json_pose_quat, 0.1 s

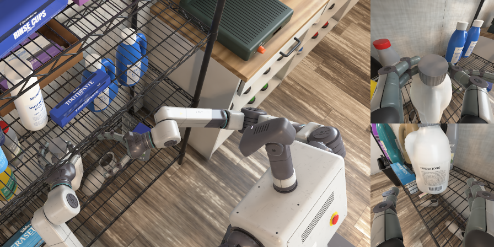R 733 205 133, 55 76 -33, 81 -58 0, 126, tips 0 -77 144, 12 76 146, -12 76 146. L 814 322 244, 78 -56 -28, -58 -81 0, 49, tips 0 35 145, 12 -31 146, -12 -32 146. Camera 205 648 1517, 25 -45 -85, -75 -65 12
{"right": {"position": [0.733, 0.205, 0.133], "rotation": [0.263, -0.727, -0.372, -0.514], "gripper": 0.126, "thumb": [0.000, -0.077, 0.144], "index": [0.012, 0.076, 0.146], "middle": [-0.012, 0.076, 0.146]}, "left": {"position": [0.814, 0.322, 0.244], "rotation": [0.182, 0.761, -0.244, 0.573], "gripper": 0.049, "thumb": [0.000, 0.035, 0.145], "index": [0.012, -0.031, 0.146], "middle": [-0.012, -0.032, 0.146]}}

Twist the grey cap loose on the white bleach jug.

{"right": {"thumb": [0.000, -0.076, 0.145], "index": [0.012, 0.075, 0.145], "middle": [-0.012, 0.075, 0.145]}, "left": {"position": [0.811, 0.320, 0.246], "rotation": [0.224, 0.741, -0.299, 0.558], "gripper": 0.034, "thumb": [0.000, 0.006, 0.136], "index": [0.012, -0.009, 0.140], "middle": [-0.012, -0.009, 0.140]}}
